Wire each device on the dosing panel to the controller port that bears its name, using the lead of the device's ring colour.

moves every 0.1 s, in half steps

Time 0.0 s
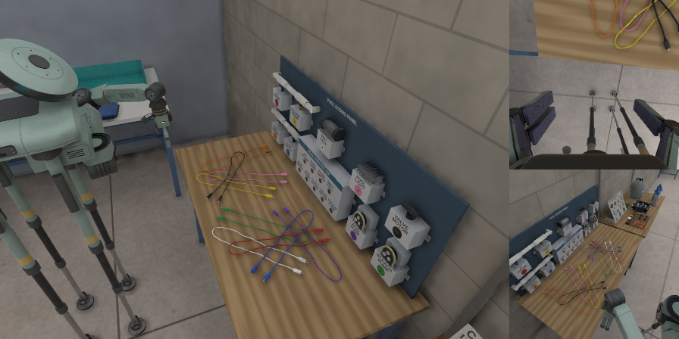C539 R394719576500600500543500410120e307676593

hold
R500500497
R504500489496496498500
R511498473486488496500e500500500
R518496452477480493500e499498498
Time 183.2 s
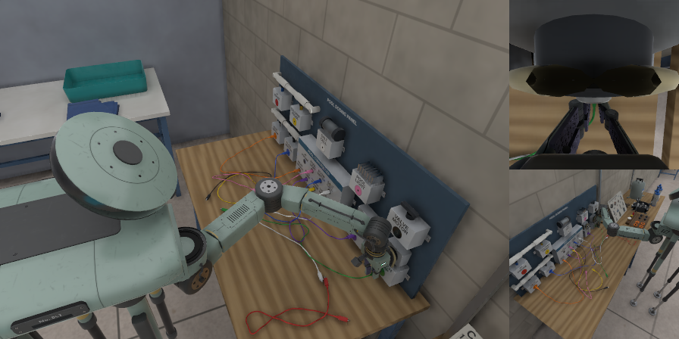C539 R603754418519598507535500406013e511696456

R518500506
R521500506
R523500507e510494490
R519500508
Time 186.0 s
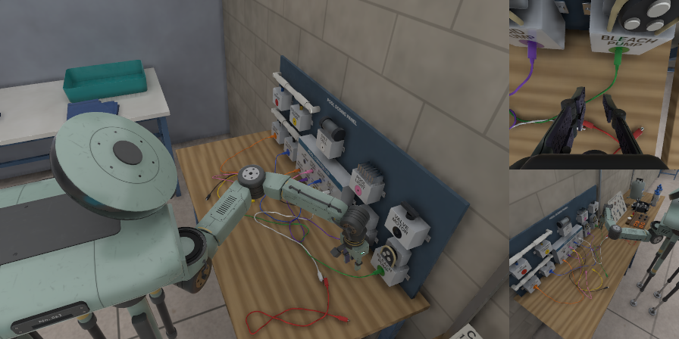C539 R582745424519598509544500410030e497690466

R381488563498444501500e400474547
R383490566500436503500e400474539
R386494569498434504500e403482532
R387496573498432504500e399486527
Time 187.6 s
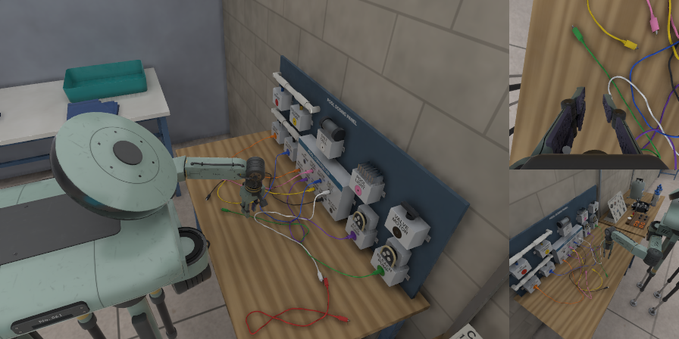C539 R491745487490599514579499561030e409684469

R404512582501440502500e445502470
R402514586500438500500e452506472
R412518579500448500500e461510477
R420522570500458500500e471512483
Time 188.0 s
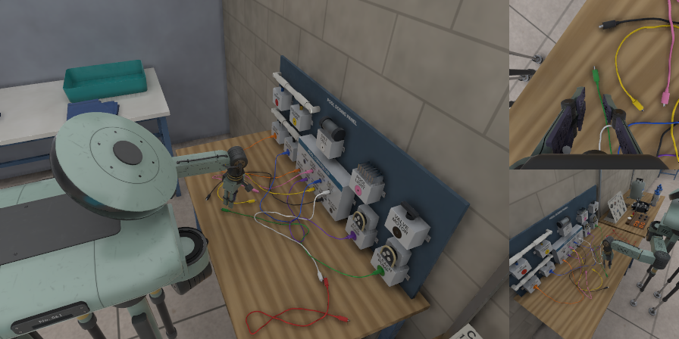C539 R472748504485599508548500587030e399686464

R448522547501476502500
R471522528501490502500
R490514510
hold
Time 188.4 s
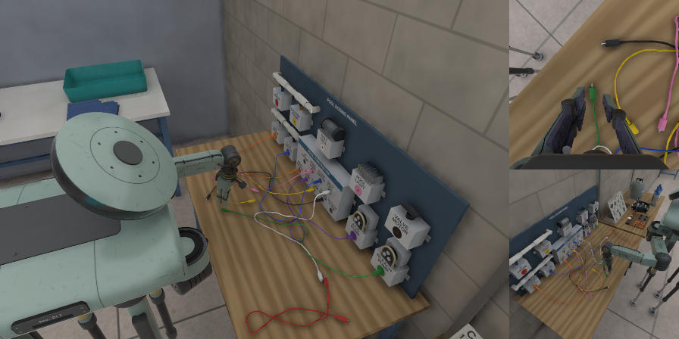C539 R466752510484598507541500591030e396688462

hold
hold
R509512495500496500500
R517528489500492500500
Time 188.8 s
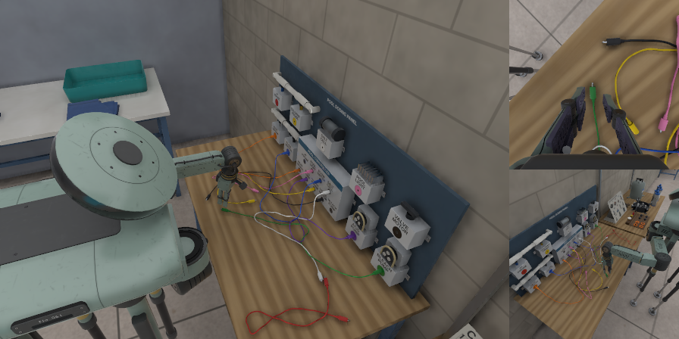C539 R467754509484598507540500592030e396689463

R517544489500492500500
R511548494500494500500
R503546497500496500500e501516504
R502538499
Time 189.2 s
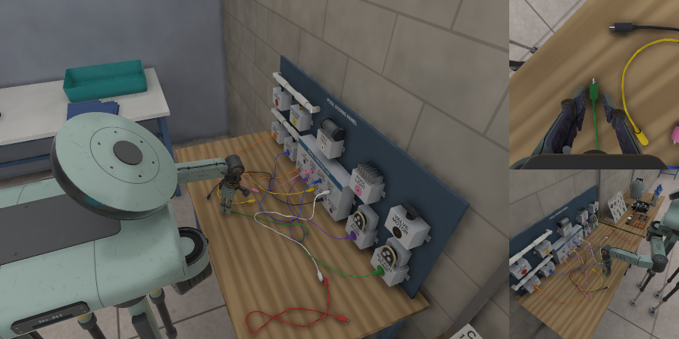C539 R469763508484598506536500593030e398693465

R500526500
R500516500500500500470
hold
hold
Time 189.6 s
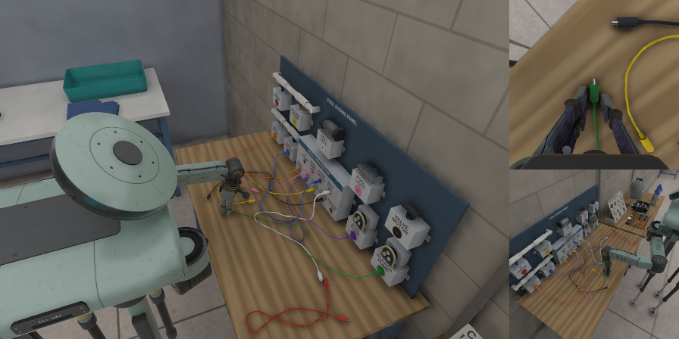C539 R469766507483598506536500593023e398695465

R501502502
hold
hold
hold
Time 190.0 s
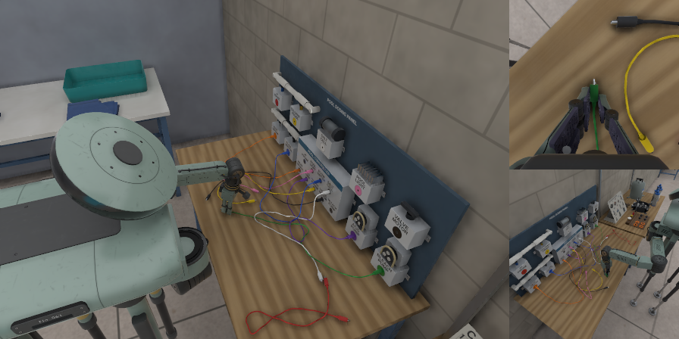C539 R469766508483598506536500593013e398695465

hold
hold
R500500500
R500496500
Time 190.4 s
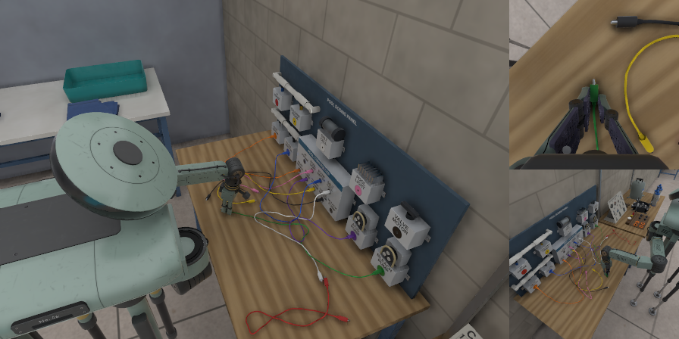C539 R469766508483598506536500593013e398695465

R500480500
R503458497500502500500
R516430495500514500500
R531414491498532501500e517456502
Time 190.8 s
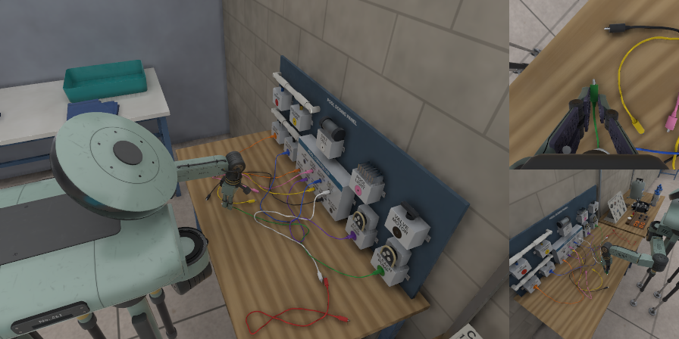C539 R471755507484598508543500590013e398691464

R548418487497554503500e526456507
R560434482495570504500e534470514
R575446478497580505500e545480520
R585456478498582507500e553482524
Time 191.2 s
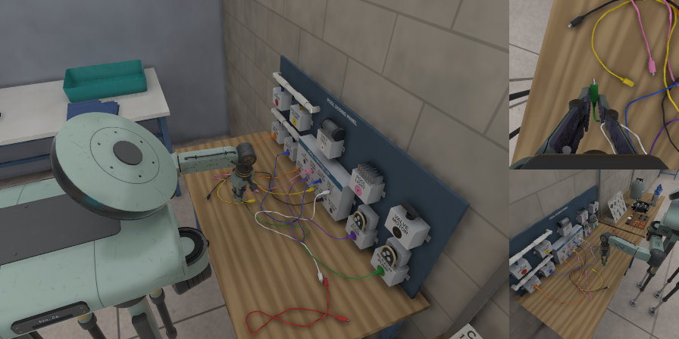C539 R485741503486598513581504558013e405684467

R592462474499582506500e560486526
R595466475498580504500e563492527
R601472475498580504500e570492526
R607476473501580504500e574494525
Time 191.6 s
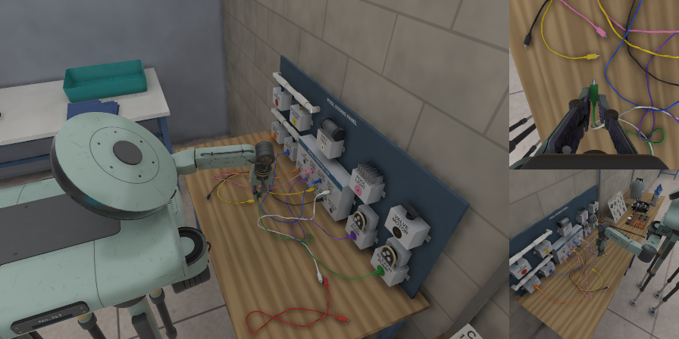C539 R505735498492598518600508503013e419682473

R610484473504582505500e577498523
R610490473503580503500e578504520
R609496476503580503500e578508517
R612504477503582503500e579514516
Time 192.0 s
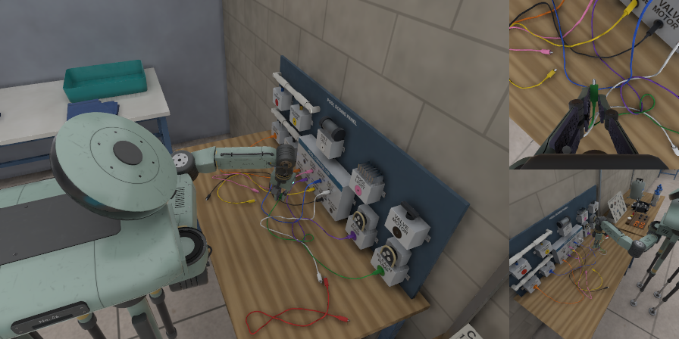C539 R528733492501597523584511447013e436682477

R613520478505582503500e578522514
R609538482506576501500e573530511
R598562488504566499500e564542510
R591578491503556500500e560550508
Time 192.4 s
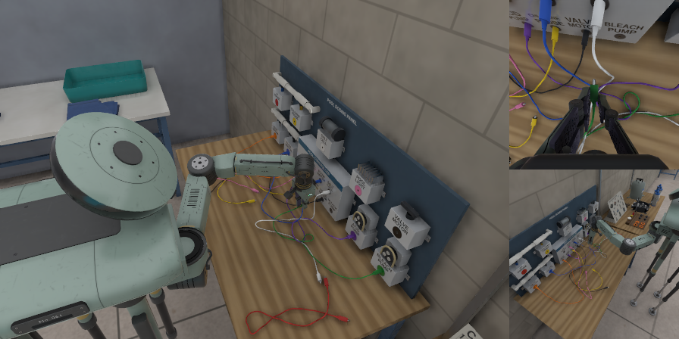C539 R550742489511597522546515413013e452688480

R576578495503536500500e559544504
R566564499502520499500e551536500
R549544504
R531522506502502499500
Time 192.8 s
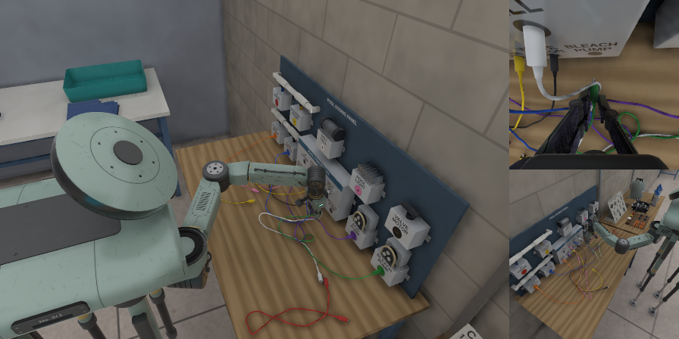C539 R562753489514597521534516407013e464695480

R514510504
hold
R500500503
hold
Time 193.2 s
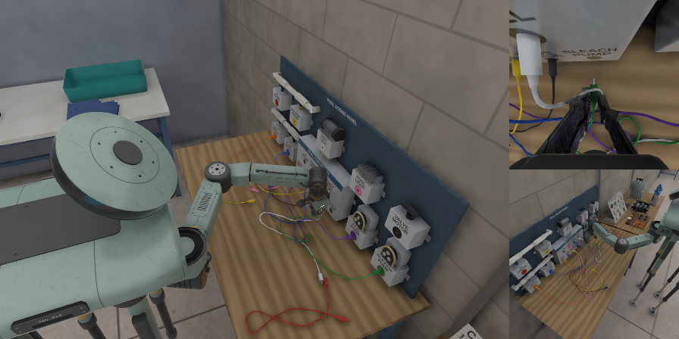C539 R564754489514597522534516407013e465696480

hold
R518502506
R534502514
R537502514
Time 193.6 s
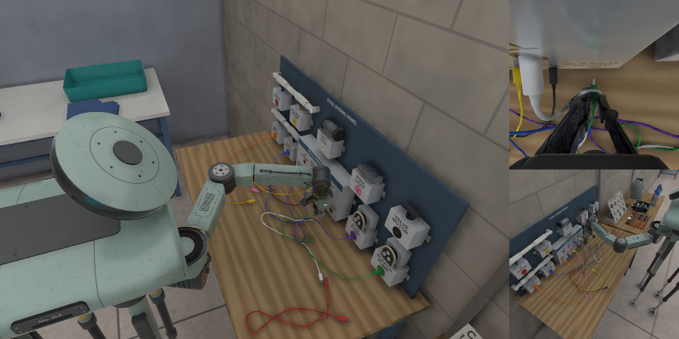C539 R569755491514597521534516407013e469697479

R529500510
R522500508
R518500506
R517502505
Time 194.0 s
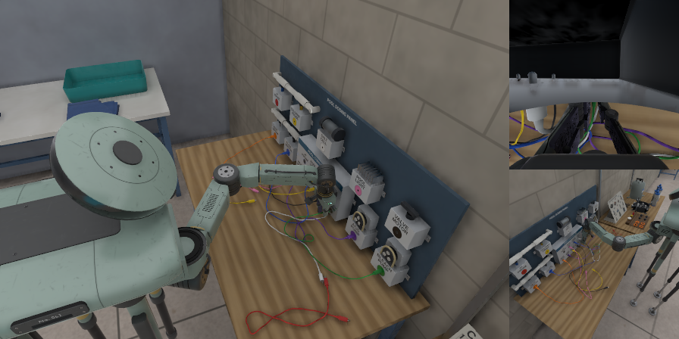C539 R573754492513597521534516407013e474697478

R518502506
R522502508e518494493
R523502510
R519502508
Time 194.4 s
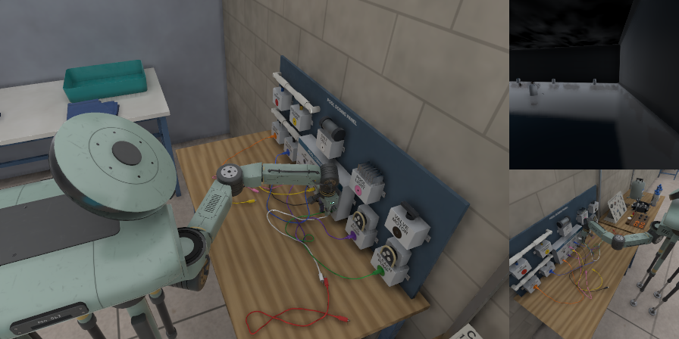C539 R574754493512597521534516407013e477697477

R516502507
hold
hold
R505502503
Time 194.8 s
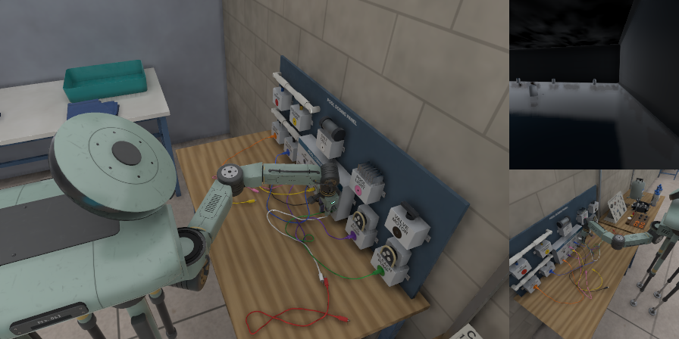C539 R574754493512597521534516407013e477697477

R497502500
R497502500
hold
hold
hold
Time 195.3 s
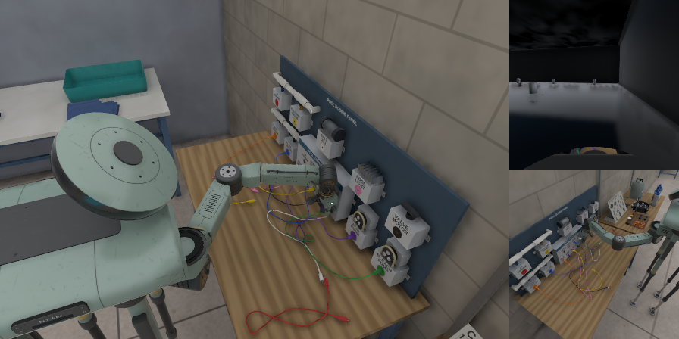C539 R574755493514597522534516407013e475697477

R497500500
R496502501
hold
hold
R496502501498500501517
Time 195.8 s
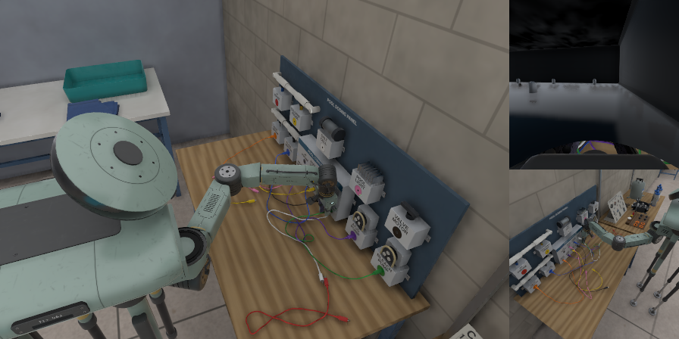C539 R574755493515596522534516407013e475697477

hold
hold
hold
hold
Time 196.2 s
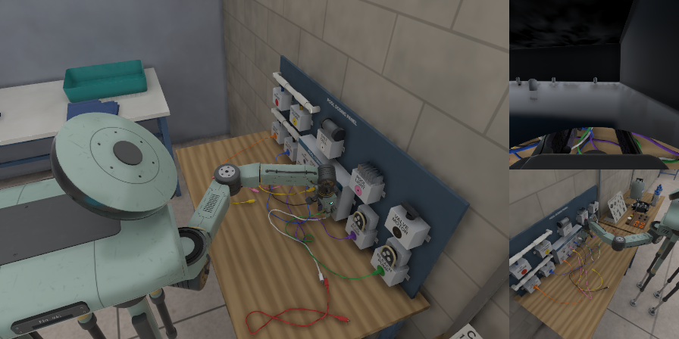C539 R574755493514597521534515407030e474697478

hold
R495490497
R484474490
R465448482
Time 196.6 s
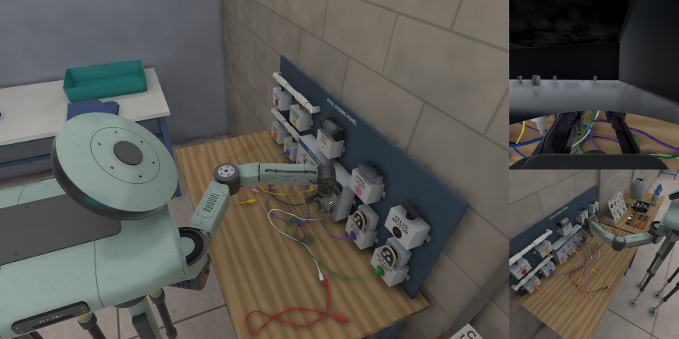C539 R572753492514597521534516407030e473696478

R446422474e448456506
R432410473500502500500e434448504
R425404473498506501500e429448501
R414416477496516501500e416462501
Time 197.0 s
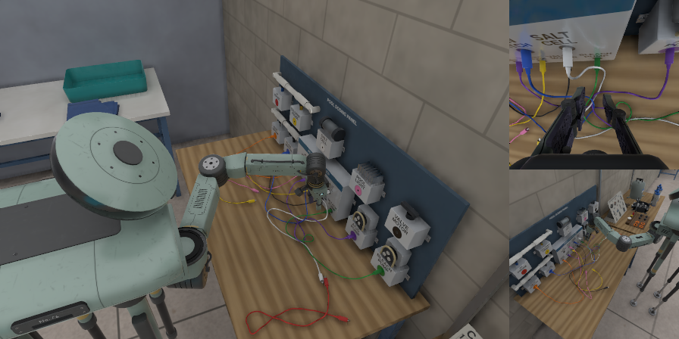C539 R559735487515596522532516407030e460686479

R401440482494530502500
R386464499491540502500
R384482524491546502500
R392500554490546503500e398536495
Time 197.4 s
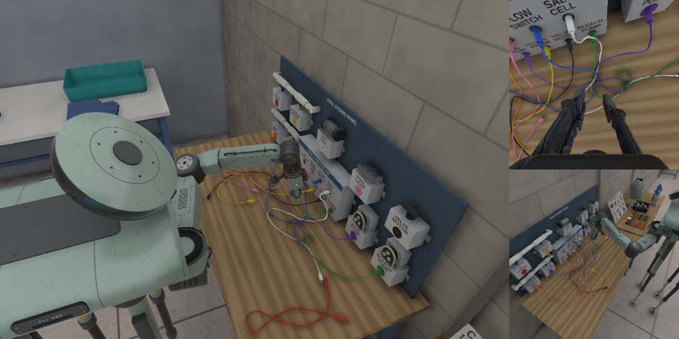C539 R537726487520597513508512401030e438688479

R405516576491546505500e420538493
R419526591493542503500e444540494
R428536599493538503500e468542498
R438540601495534504500e484532500
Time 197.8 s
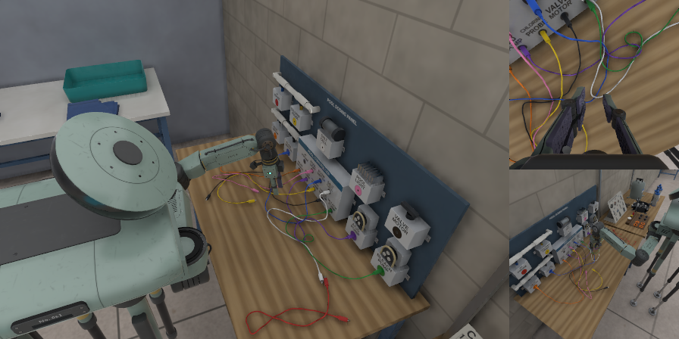C539 R520730504520598501477506403030e425696478

R443544602495534504500e496528501
R446548602497532503500e509526505
R449556603498532504500e519524508
R454556593498528504500e528520509
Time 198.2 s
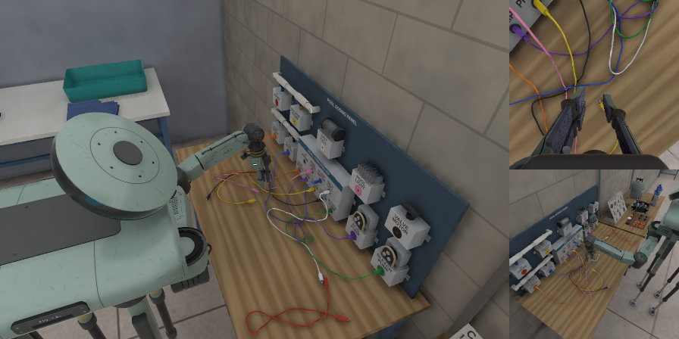C539 R508740526517598493455502411030e426702479

R460558584498522504500e532516508
R470552565500514503500
R481538541503508503500
R492522519
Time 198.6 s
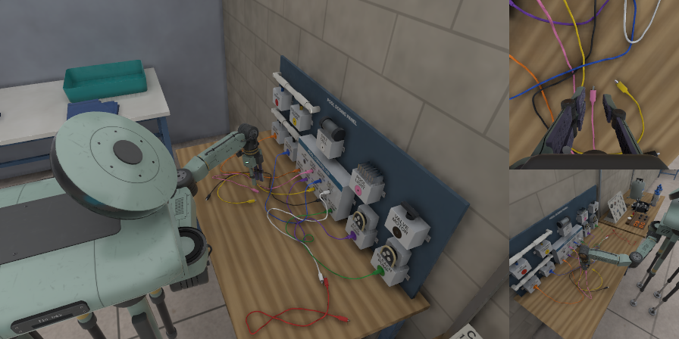C539 R501751539515598489444499417030e432705480

R498510507503500500500
hold
hold
hold
hold
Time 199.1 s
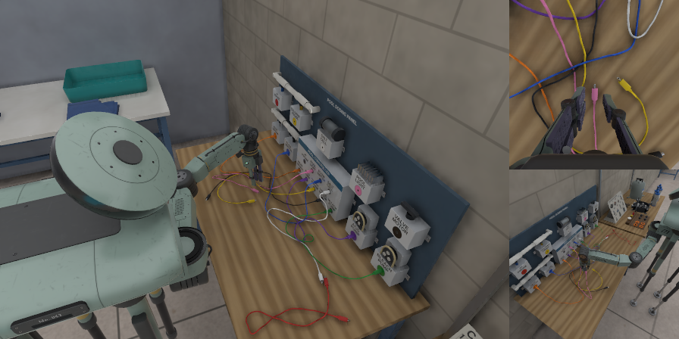C539 R501752540514598490444500417030e432706480

hold
R503498500
hold
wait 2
R491514505500502500500
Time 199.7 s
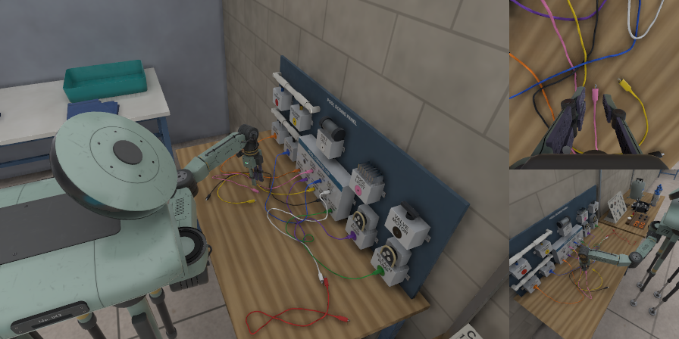C539 R501752540514598490444500417030e432705480

R483530508500506500500
R482544509500506500500
R489550506500506500500
R495546504
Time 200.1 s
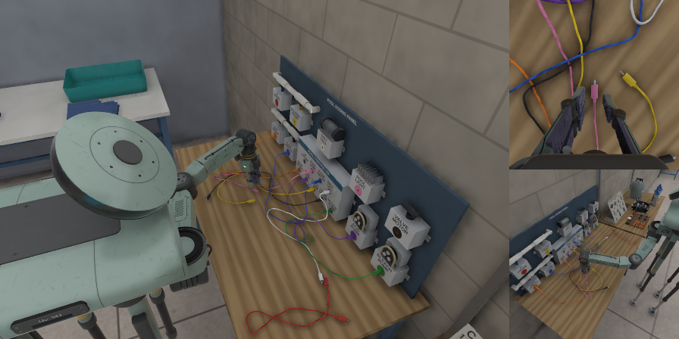C539 R498759542514598490441500419030e431710480

R498540501
R500526500
R500514500500500500470e496498498
R500506500e496496498
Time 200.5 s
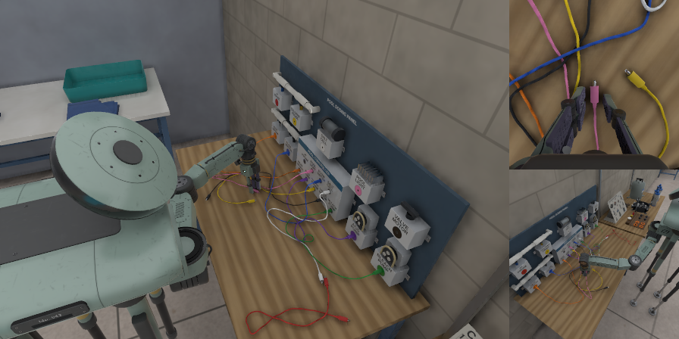C539 R498766542514598489441500420030e431712480

hold
hold
R500502500
hold
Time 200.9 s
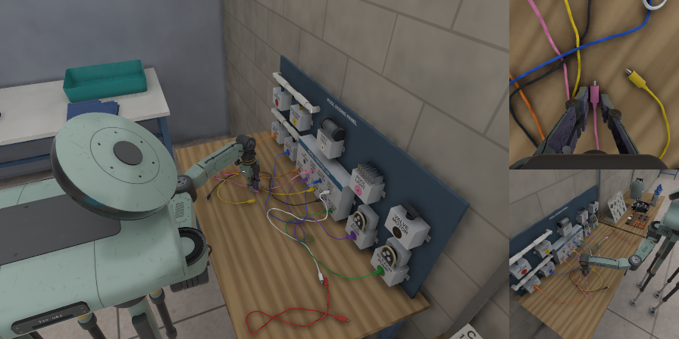C539 R498766542514598490441500420016e431712480

R502502499500500500500
hold
hold
R500500500
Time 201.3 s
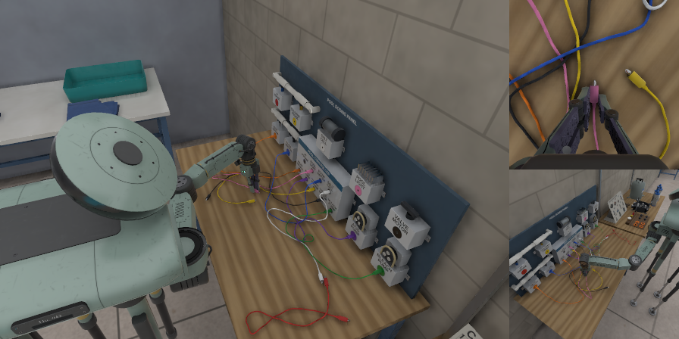C539 R498766542514598490441500420013e431712480

hold
hold
R500494500
R500478500
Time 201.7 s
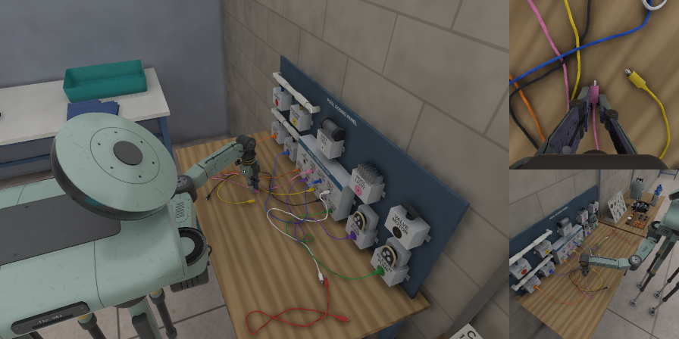C539 R498766542514598490441500420013e431712480

R503458497
R515430483500494500500
R528410465500486500500e492458499
R541406446500476500500e487456497
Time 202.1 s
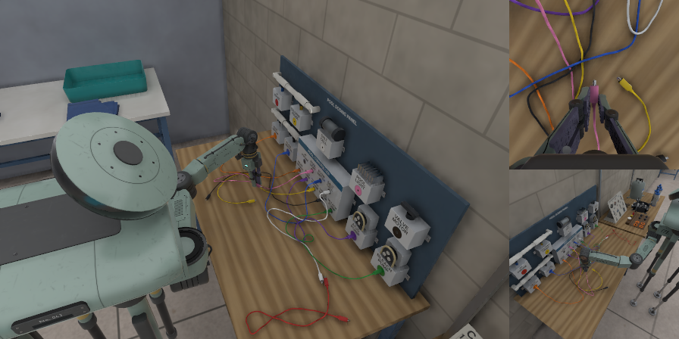C539 R501752538515599491445501417013e430706480

R553418429499466498500e490464498
R561430420497464500500e499470498
R566436419496466498500e503468497
R570438415497468497500
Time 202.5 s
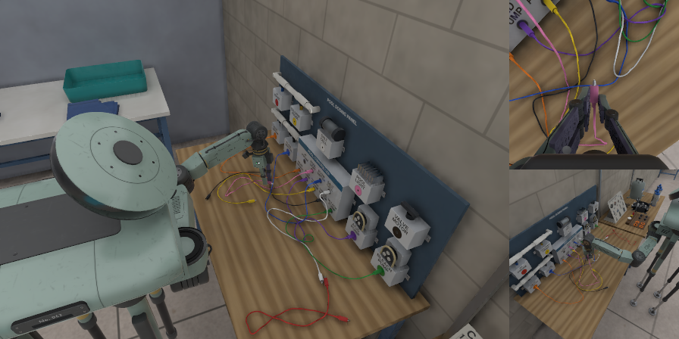C539 R513736523517598494466500406013e429699479

R571442412499468498500
R572446414499470498500e530466502
R575448414499470498500e540462501
R575448414499470498500e543458499
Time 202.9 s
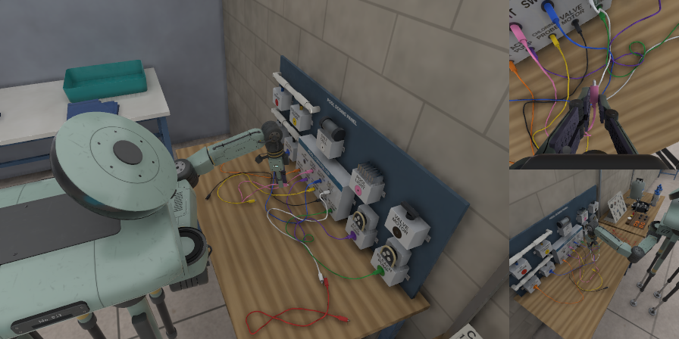C539 R528725505519598498488501401013e435692479

R576450413499470498500e553460499
R578450415499472498500e557456495
R580452415499472498500e565454491
R580454418499470498500e570454488
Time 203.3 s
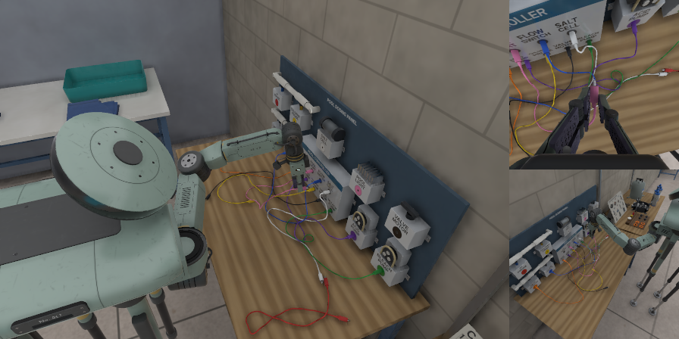C539 R545714486519598502509500400013e447682478

R583456421500470497500e576456483
R587456423500472497500e584456476
R588460427499474498500e590458471
R588464440499480498500e590466468
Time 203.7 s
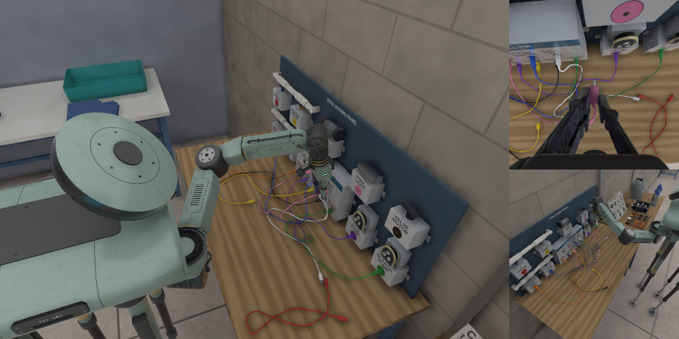C539 R563705470519598506529500404013e465673473

R577474459502488499500e579478470
R558486479e556490478
R538494493e533496486
R518498501
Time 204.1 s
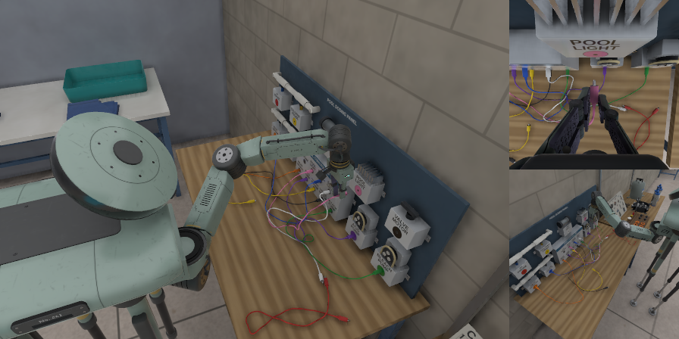C539 R575701464519598507535500406013e478669468

hold
hold
hold
hold
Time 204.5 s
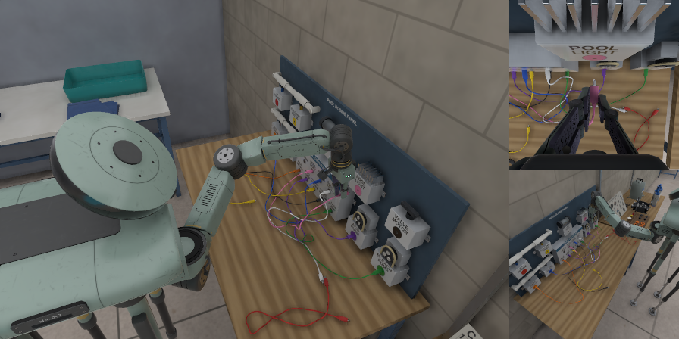C539 R576701464519598508534500406013e479669468

R519502508
R536502512
R538504513
R529502510
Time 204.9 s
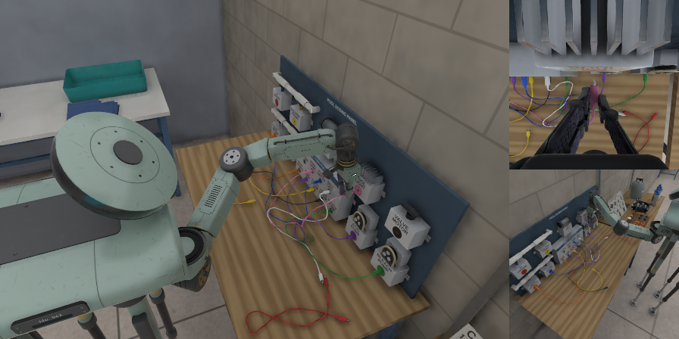C539 R581702466519598507534500406013e485670466

R519500508
R516498507
R515500506
R516500507
